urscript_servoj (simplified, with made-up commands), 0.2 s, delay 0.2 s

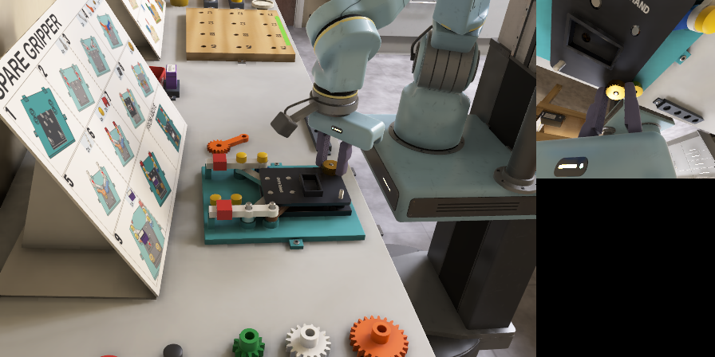R joints -69 26 -30 109 1 57 151, 380 331 900, 0 0 -100, 69 -72 0, 25. Torso joints 416. Camera 583 1030 1337, -14 -82 -55, -99 12 7
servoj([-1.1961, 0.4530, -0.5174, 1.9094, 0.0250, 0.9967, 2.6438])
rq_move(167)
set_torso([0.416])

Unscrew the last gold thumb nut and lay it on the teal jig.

servoj([-1.0466, 0.4389, -0.3145, 1.8836, -0.0830, 0.9854, 2.0160])
rq_move(197)
